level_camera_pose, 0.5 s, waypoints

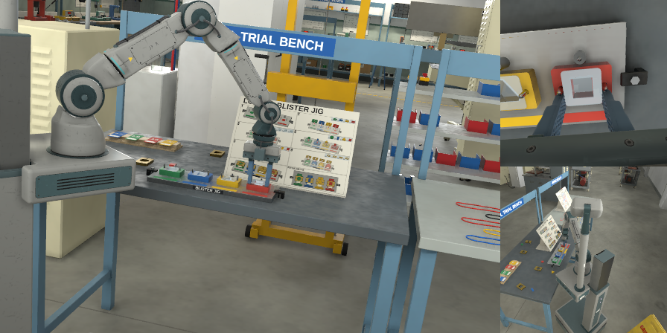R 85 534 1793, 0 100 1, 97 0 -23, 45. Base. Camera 1423, 3 26 96, 99 -11 0
R521634698500600501597500477045 B500500500

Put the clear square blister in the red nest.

R521634698500600501597500477055
